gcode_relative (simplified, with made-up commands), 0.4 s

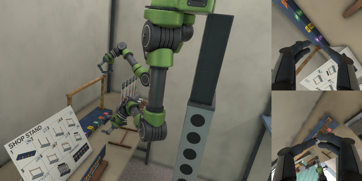R 616 -334 335, 22 24 -94, -64 -69 -33, 4, tips 0 -12 130, 12 10 130, -12 9 131. L 407 19 116, 78 -8 -62, -39 71 -58, 34, tips 0 26 146, 12 -25 147, -12 -25 147. Base. Camera -105 1002 794, 30 -89 -36, -93 -35 10

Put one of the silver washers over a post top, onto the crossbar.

T1 G91 G1 X-1.4 Y2.4 Z-6.7 A0.0 B0.0 C0.0 S0.3
T2 G91 G1 X0.0 Y0.0 Z0.0 A0.0 B0.0 C0.0 S34.5
